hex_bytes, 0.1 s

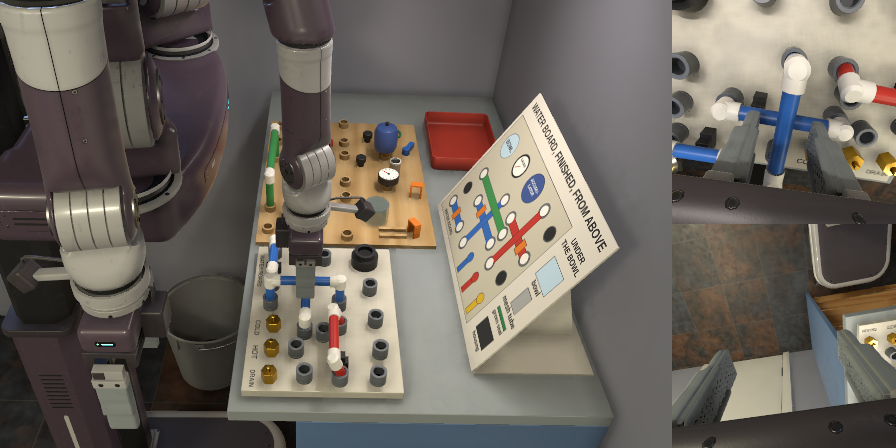R -193 581 447, 0 100 0, -2 0 100, 94. L -21 746 772, 0 100 1, 1 1 -100, 45. Base. Camera 828, 2 63 77, 100 -4 0

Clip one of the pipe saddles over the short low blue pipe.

8008008008008008000008217D77737E77FF7E386A800800800
